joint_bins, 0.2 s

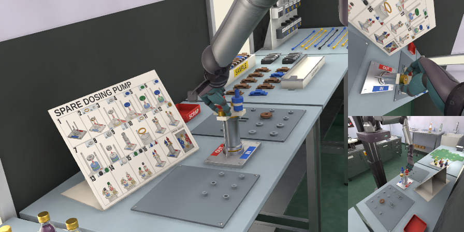R joints -66 92 -48 95 22 20 49, 489 52 962, -22 -45 -86, 90 -43 0, 17, tips 14 24 125, 16 67 125, 7 44 63, -10 43 56, -22 42 51. Torso joints 976. Base. Camera -12 1119 1369, 50 -80 -32, -86 -49 -13

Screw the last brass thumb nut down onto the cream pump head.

133 125 139 159 99 38 100 52 128 128 128 128 128 128 128 127 130 128 128 129 128 127 129 128 128 128 128
